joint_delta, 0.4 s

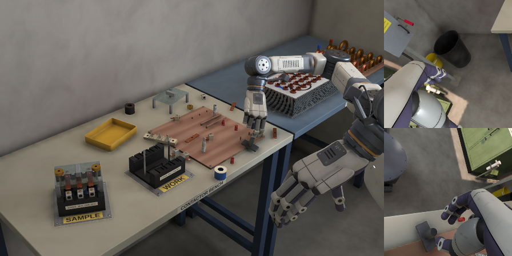R joints 93 98 -86 112 119 -81 -74, 369 -425 76, 10 -12 -99, 9 99 -11, 29, tips 15 25 124, 24 69 125, 6 69 125, -10 40 66, -21 39 60. L joints 129 57 -84 88 91 -98 31, 527 337 390, 0 0 -100, -100 0 0, 96, tips 15 12 123, 21 -106 124, 4 -106 125, -13 -107 122, -28 -104 102. Torso joints 555. Base. Camera 836 896 904, -16 -84 -51, -99 17 3

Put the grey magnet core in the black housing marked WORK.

R488487493488496476426501t500500500i500500500m500500500r500501500l501500500 B500500500
